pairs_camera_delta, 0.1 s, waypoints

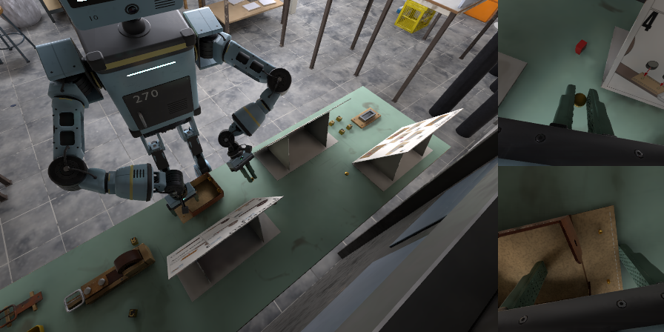R -272 172 1054, -1 55 84, -78 52 -35, 98. L 13 53 1078, 51 82 26, -70 58 -42, 17. Base. Camera 1795, 3 -55 -83

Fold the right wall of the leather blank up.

R: position x=+1 y=-3 z=+3 rotation rx=-5.2 ry=-5.9 rz=+3.7 grip=-10 | L: position x=+1 y=+1 z=+0 rotation rx=-0.2 ry=-0.2 rz=+0.2 grip=-17 | base forward=+0 left=+0 turn_left=+0.0
